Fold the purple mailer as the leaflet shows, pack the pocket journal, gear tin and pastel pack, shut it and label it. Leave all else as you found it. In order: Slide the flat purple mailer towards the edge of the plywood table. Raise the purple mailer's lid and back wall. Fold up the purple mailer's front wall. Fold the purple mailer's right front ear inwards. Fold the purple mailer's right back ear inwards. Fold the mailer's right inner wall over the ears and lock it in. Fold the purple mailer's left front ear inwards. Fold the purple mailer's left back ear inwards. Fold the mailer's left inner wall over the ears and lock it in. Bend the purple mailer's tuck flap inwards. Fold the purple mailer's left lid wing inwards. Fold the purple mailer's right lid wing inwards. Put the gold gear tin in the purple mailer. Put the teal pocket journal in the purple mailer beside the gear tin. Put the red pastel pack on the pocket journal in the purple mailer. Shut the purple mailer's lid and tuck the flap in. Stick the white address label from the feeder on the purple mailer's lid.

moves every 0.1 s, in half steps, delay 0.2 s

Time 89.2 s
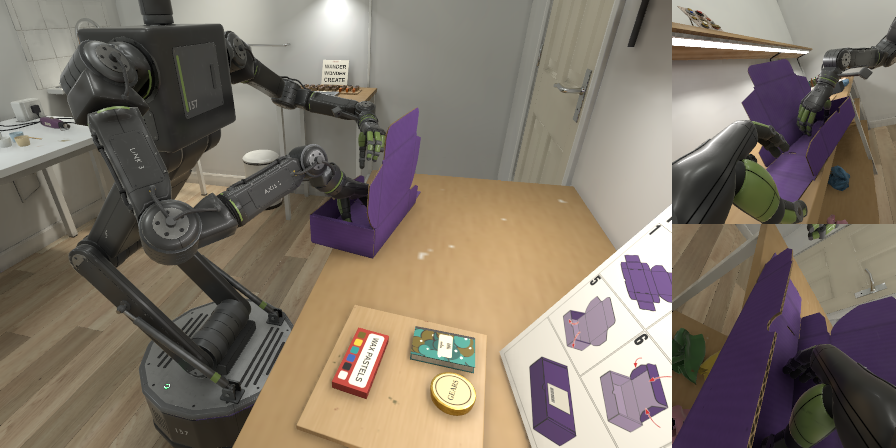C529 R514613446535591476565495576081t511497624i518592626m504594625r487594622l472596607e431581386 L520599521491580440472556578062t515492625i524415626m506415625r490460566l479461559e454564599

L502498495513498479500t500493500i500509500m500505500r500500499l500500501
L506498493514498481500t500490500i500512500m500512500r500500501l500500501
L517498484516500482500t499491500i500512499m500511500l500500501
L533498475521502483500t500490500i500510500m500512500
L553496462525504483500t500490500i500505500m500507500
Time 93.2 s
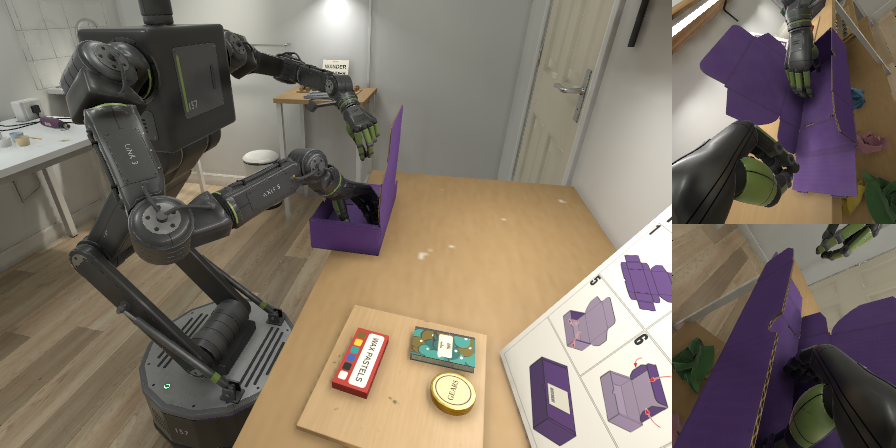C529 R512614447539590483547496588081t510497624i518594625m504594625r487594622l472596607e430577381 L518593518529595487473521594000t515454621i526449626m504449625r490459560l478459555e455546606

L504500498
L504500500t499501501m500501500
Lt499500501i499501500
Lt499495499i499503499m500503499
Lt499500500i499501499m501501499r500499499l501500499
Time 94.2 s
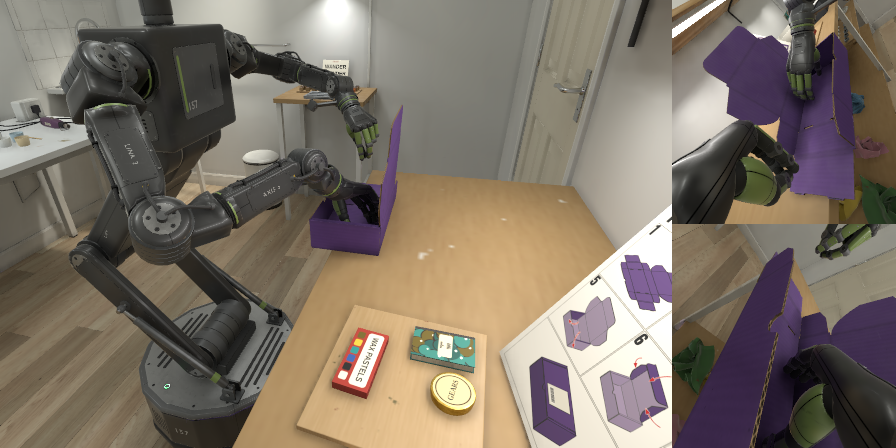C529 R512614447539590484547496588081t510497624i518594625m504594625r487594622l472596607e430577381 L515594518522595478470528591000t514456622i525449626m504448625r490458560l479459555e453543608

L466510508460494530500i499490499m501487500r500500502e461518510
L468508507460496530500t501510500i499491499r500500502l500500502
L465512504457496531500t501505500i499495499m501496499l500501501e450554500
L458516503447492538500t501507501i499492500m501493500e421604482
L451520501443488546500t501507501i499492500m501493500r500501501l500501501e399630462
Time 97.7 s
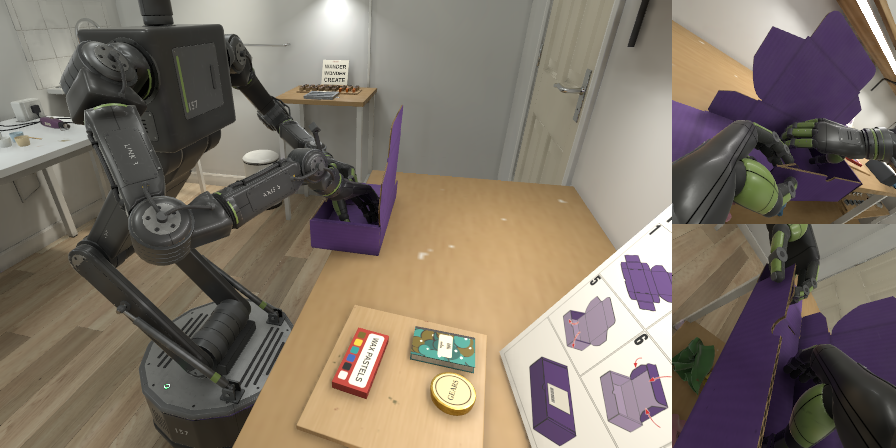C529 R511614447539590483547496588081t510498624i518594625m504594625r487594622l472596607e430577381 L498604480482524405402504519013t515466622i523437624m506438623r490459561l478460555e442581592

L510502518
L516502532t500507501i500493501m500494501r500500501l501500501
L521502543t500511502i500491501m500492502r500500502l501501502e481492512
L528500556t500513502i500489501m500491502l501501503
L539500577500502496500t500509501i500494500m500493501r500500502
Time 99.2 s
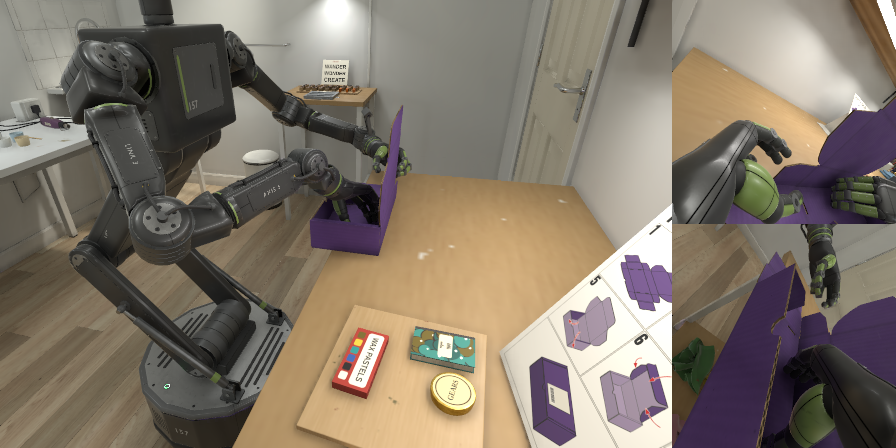C529 R512614447539590483547496588081t510497624i518594625m504594625r487594622l472596607e430577381 L534600504479524405403503523042t515482624i523424626m506425625r490459566l479461559e456577588

L506500498
L539500490503500501500
L579498477
L600496471
L598496465503504501500
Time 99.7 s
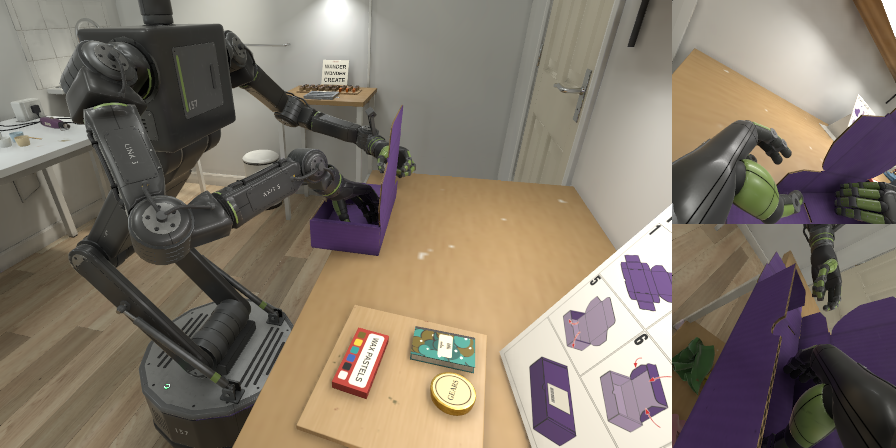C529 R512614447539590483547496588081t510497624i518594625m504594625r487594622l472596607e430577381 L542599502479524405403502523042t515482624i523425626m506425625r490459566l479461559e462577583

L565502457503506501500
L521512452500504500500
L489520455
L477522456
L461518475502494499500
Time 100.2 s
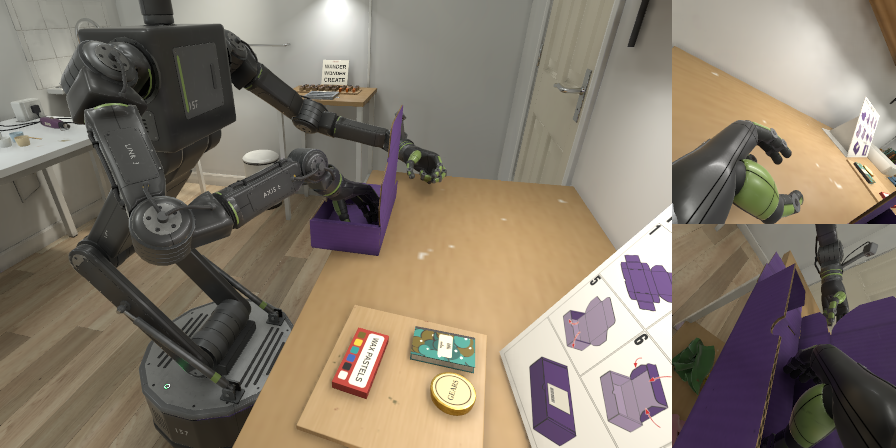C529 R512614447539591484547496588081t510497624i518594625m504594625r487594622l472596607e430577381 L556601492475524406404502526042t515482624i523425626m506425625r490459566l479461559e475577568

L445510499502490499500e451512553
L441502510500492500500e451504560
L442500503
L452500490
L463500474t499501501
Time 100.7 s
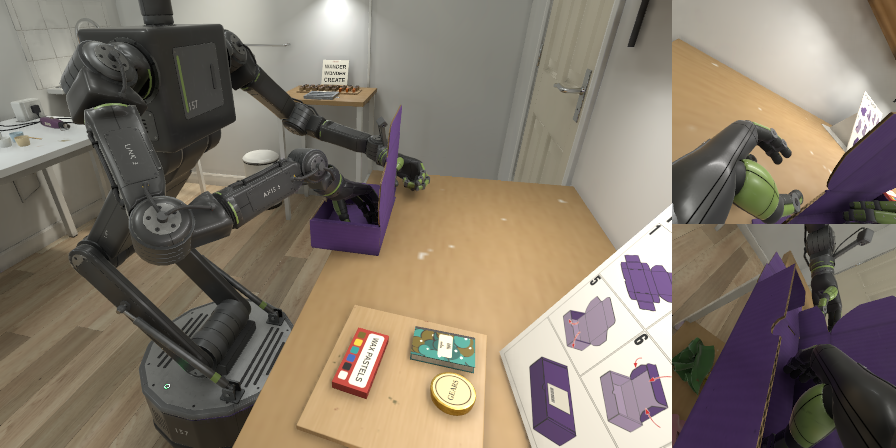C529 R512614447539590483547496588081t510497624i518594625m504594625r487594622l472596607e430577381 L543604489480525405402502521041t516481624i523425626m506425625r490459566l479461559e466581575

L473500462t499502501
L480500452t500498501i500504500m500503501
L482500451t500494499i500504499m500502500
L481500456t501484496i500509498m500507498r500500497l500499498
L485500459t502476493i499512497m500512496l501500497
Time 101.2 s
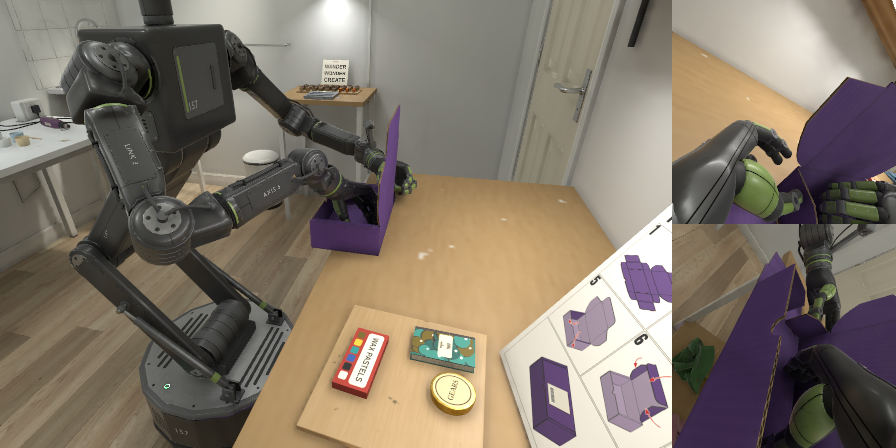C529 R512614447539590484547496588081t510497624i518594625m504594625r487594622l472596607e430577381 L533604479480525405402502522036t515478624i523428625m506427625r490459566l479461559e462582577

L489500459i499510498m500510497r500500497l501500497
L495500472t502493499i500504500m500504500r500500497l501500498
L499500487i500503500m500502501r500500497l500500498
L501500497500500500500t500501501i500505499m500503500
Lt500497500i500507499m500505499r500499498l500499498
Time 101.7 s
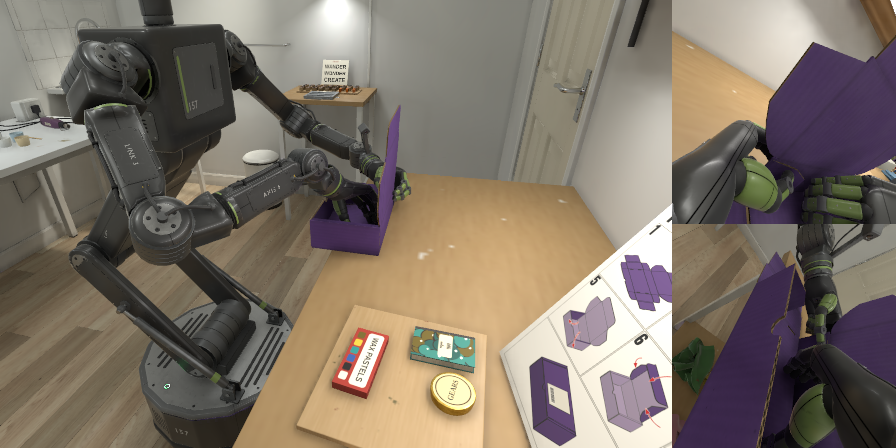C529 R512614447539591483547496588081t510497624i518594625m504594625r487594622l472596607e430577381 L531604471480525405402502521006t516458619i523437624m506437623r490459562l479461556e464583574

Lt500493499i499507499m500505499
Lt500494498
Lt500498499i500501499m500501500
Lt500501500i500498500m500498500r500501501l500501501
Lt500504500i500496500m500496500
Lt500503500
L501502497
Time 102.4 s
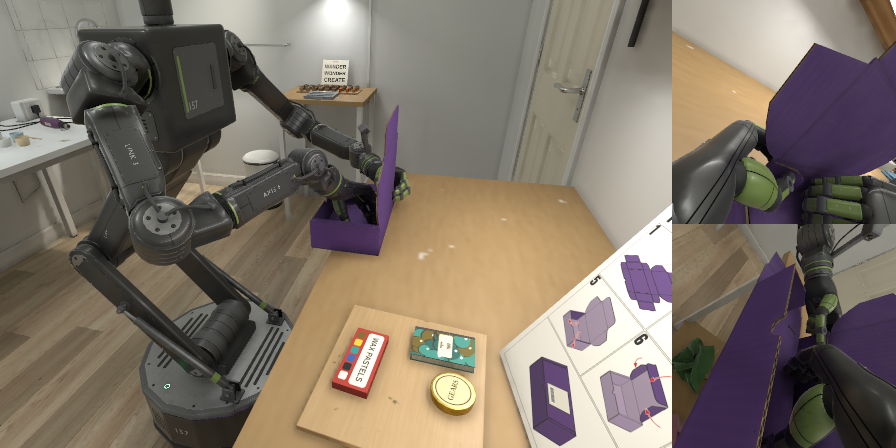C529 R512614447539591483547496588081t510497624i518594625m504594625r487594622l472596607e430577381 L531604471480525405402503521005t516459621i523439624m506439623r490459559l479460554e464583574

Li500501500
hold
L503500501t500501500i500500499
L505500513
L508500529t500502500i500498500m500498500
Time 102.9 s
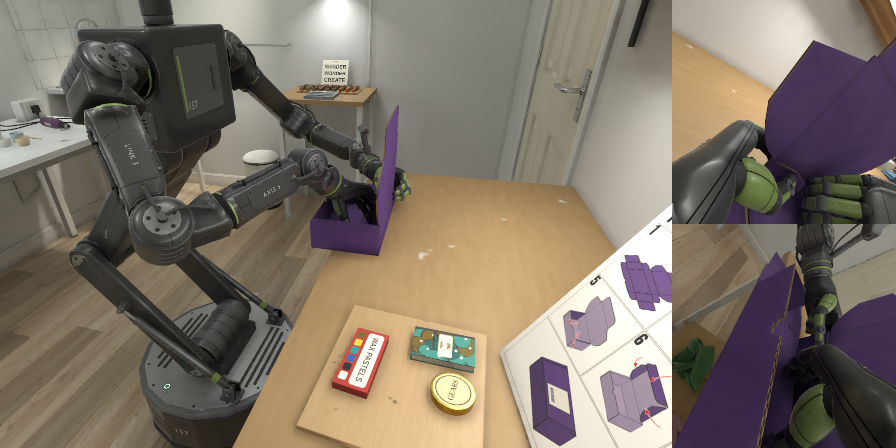C529 R512614447539590483547496588081t510498624i518594625m504594625r487594622l472596607e430577381 L530604471480525405402503521011t516463621i523437624m506436623r491460560l479461554e464583574

L507500543t500512502i501493501m500494501r500500502l500500502e487494521
L507498552t500514502i501495501r500500503l500500503e485492526
L519496566t500516502i501492501m500492501r500500504l500500504e487490525
L534492581t500504502i500498501m500498501r500500502l500500502
L534488590r500500502l500500502
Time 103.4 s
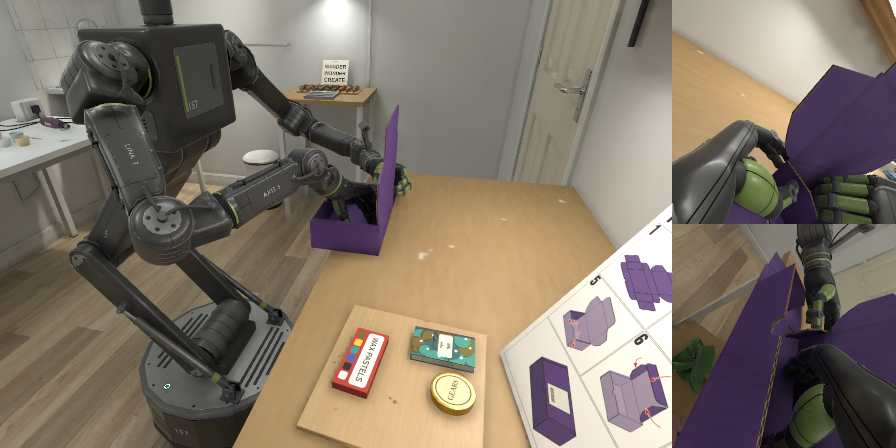C529 R512614447539590483547496588081t510498624i518594625m504594625r487594622l472596607e430577381 L532604482480525405402503521029t516475623i524431624m506430624r491460563l478461557e460581580

L517488593501498502500t500496501m500502501r500500502
L477494579501488502500t499495500i500504500m500504500
L433498557500478500500t499494500i500504500m500505500
L408504539499474498500i500504500m500505500l501500500
L402508535500474496500t500493500i500507500m500508500e379498542
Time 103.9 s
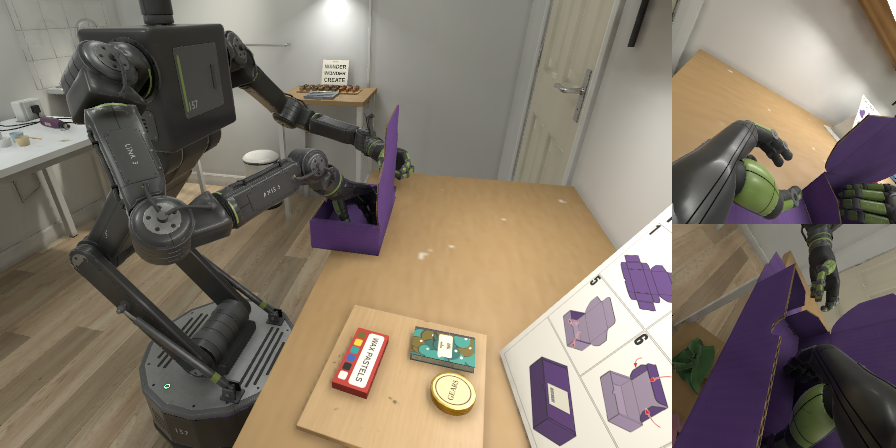C529 R512614447539591484547496588081t510497624i518593625m504594625r487594622l472596607e430577381 L533601506486525404401502515029t515475624i524431625m506431625r491460566l478461559e448577592

L404520536503480477500t500496500i500507500m500505500e357530500
L408530539508486457500t500496500i500504500m500505500
L408540543512486447500t500496500i500505500m500505500
L405546547514486442500t500495500i500504500m500505500
L433534533513490458500t500495500i500505500m500505500e395534406
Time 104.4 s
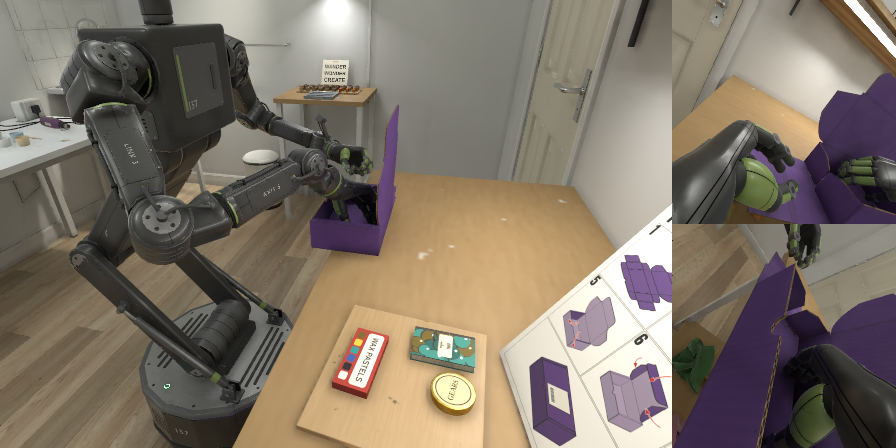C529 R512614447539590483547496588081t510497624i518594625m504594625r487594622l472596607e430577381 L507606517511529405403524497013t515468625i524439625m506439625r491460566l479461559e407586587

L473516509t500495500i500505500m500505500e463510464
Lt500495500i500505500m500505500e494504492
Lt500495500i500505500m500505500
Lt500497499i500502499m500502499
Lt501488496i499506498m500506497r499500498l500500499
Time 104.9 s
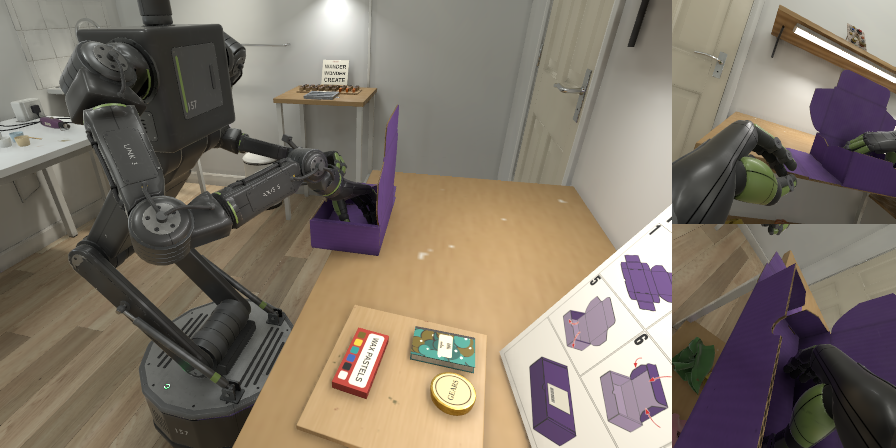C529 R511614447539590483547496588081t510498624i518594625m504594625r487594622l472596607e430577381 L496612523523532408412547494000t515460625i524446626m506447626r491460566l479461559e394591575

Lt502478490i497511495m499511494r500500497l500500497
L503500497t502480491i497510496m499510495r500500497
Lt501490496i499505498m500505498r500500497l501500497
L503500497t500499500i500501500m501500500r500500497l501499498
Lt500499500r500500497l500499498
Ll500499498
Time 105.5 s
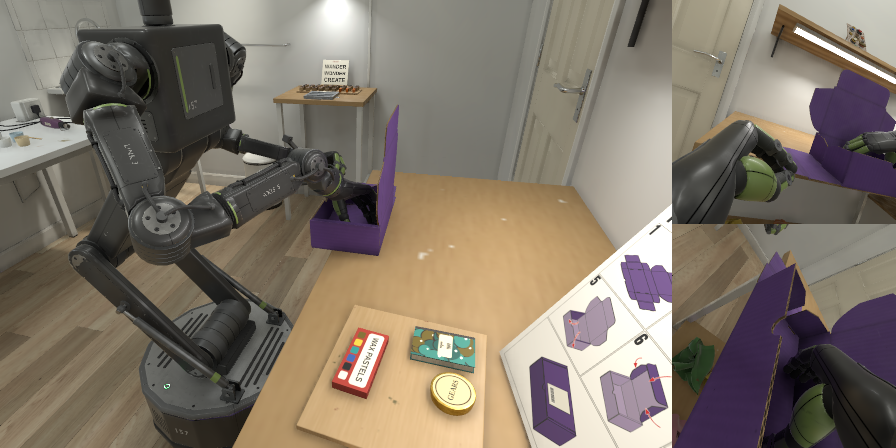C529 R511614447539590483547496588081t510498624i518594625m504594625r487594622l472596607e430577381 L496612523523531408412547494000t515456623i524449625m506450625r490460562l479461556e394591575

L506506498493496505500r499499499
L512528493478488525500
L517546489462482544500l500500501e499510481
L518554486456478551500e499510477
L527548482463480546500e506516467
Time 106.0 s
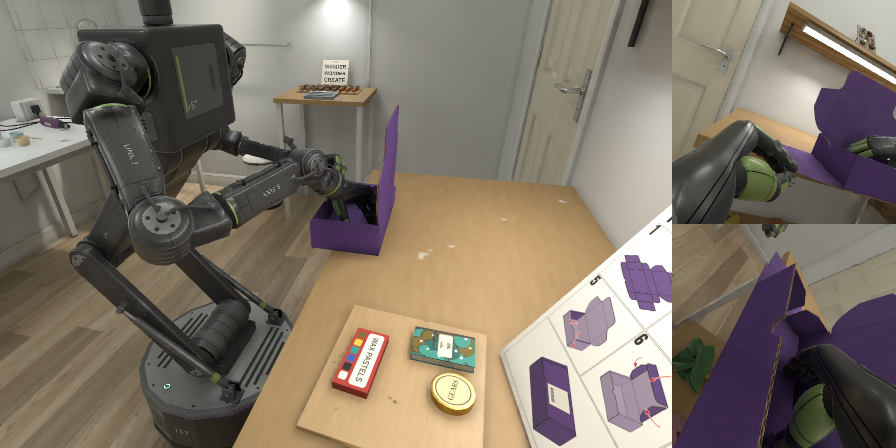C529 R511614447539590483547496588081t510498624i518594625m504594625r487594622l472596607e430577381 L497616522525524406407534484000t515457624i524448625m506449625r490459560l479459554e394593572

L553526467480488526500e535526474
L566500461495496509500e553524493
L542480476501500502500e533506512
L513462495508504492500t500498499m499501500r500500501
L499442503522518471500t500501499i500499500m499498500r500500502l500500501
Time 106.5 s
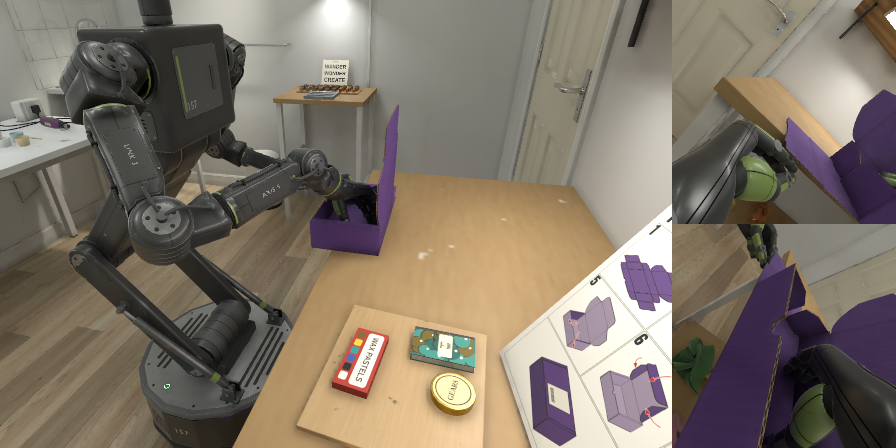C529 R511614447539590483547496588081t510498624i518594625m504594625r487594622l472596607e430577381 L509622514532510406405503468000t515457624i524448625m506449625r490459560l478459555e402597568

L501432502533532454500t500507500i500494500m500493500r500499503l501502503
L509436496531540446500t500509500i500492500m500490500r500499504l500501504
L516446487527544445500t500509500i501490500m500491500r500500502l501501503e573500523
L522456480520546444500t500506500i500490500m500494500r500500502e592504513
L523462473515550444500t500506500i500489500m501495500r500501501l501500501
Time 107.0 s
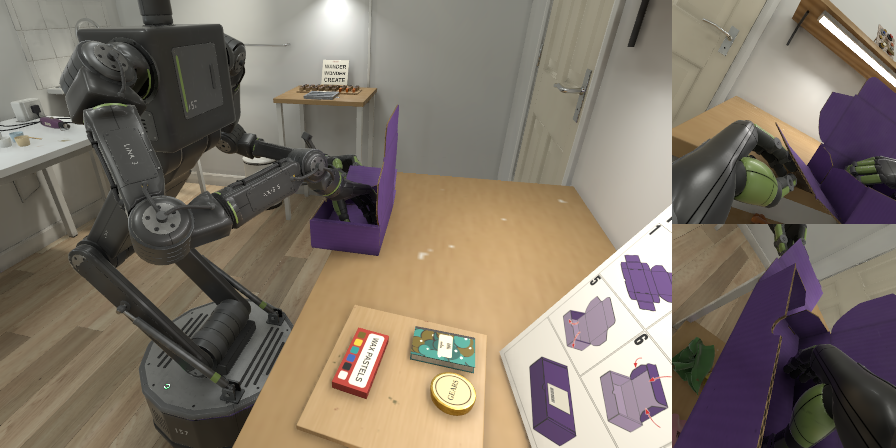C529 R511614447539590483547496588081t510498624i518594625m504594625r487594622l472596607e430577381 L509607514514523404409541497006t515464624i523444625m506442625r490459564l478461558e413595576

L523466466513550444500t500504501i500490501l500500501
L519468462511546443500t500506501i500488501m500494501r500501501
L513470453507544440500i500490500m500495500
L506472441506544437500t500507500i500489500m500493500
L502476423504544438500i500491500
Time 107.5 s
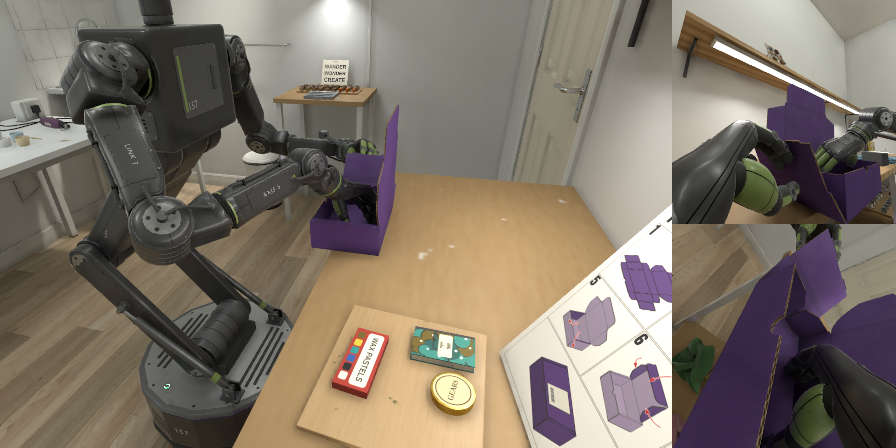C529 R512614447539590483547496588081t510498624i518594625m504594625r487594622l472596607e430577381 L513597506487536408452579538026t515473625i523430625m506433625r490460566l478461560e442596572

L499484416509536440500i501494500
L492494425527514445500i501497500e535488490
L488506440544494451500i501500501e504488524
L486516456556488459500i500503501
L489522468564488466500i500505501
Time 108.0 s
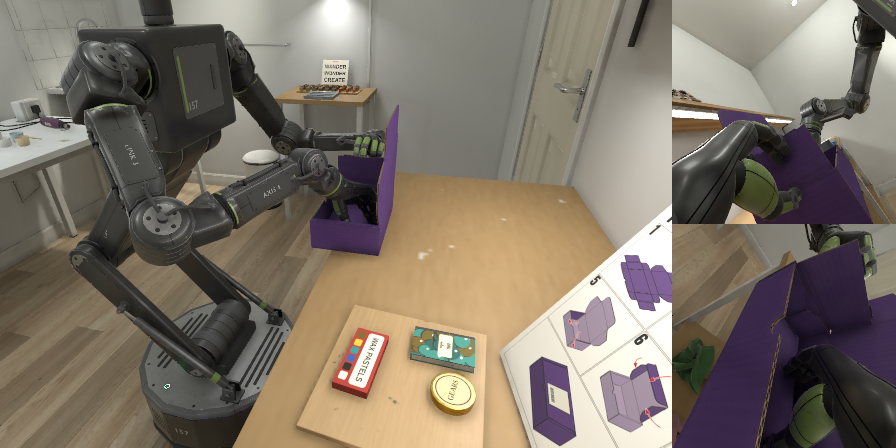C529 R512614447539591484547496588081t510498624i518594625m504594625r487594622l472596607e430577381 L512594487488559420513580558039t515478624i524420625m506428625r490460566l478461560e457592565

L491524473568488467500i500507500
L492528477569492469500i500508500
L496534480567496474500i500504499
L500538485560498479500t501495499m500502499
L501542493542498482500t501492498i500501499m500504499r500500498l501500498
